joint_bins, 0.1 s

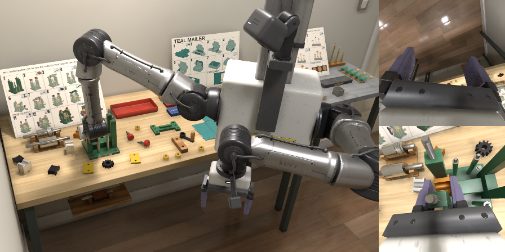R joints 8 116 -101 118 46 -54 4, -108 -684 103, -64 -48 -60, -60 80 0, 31. L joints 103 5 -84 93 103 -96 89, 440 -87 359, 0 0 -100, 0 -100 0, 94. Torso joints 523. Base. Camera 1180 -94 1043, -83 -11 -54, -17 98 7

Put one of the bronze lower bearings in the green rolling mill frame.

128 128 128 128 128 128 128 124 128 128 128 128 128 128 128 255 128 128 128 128
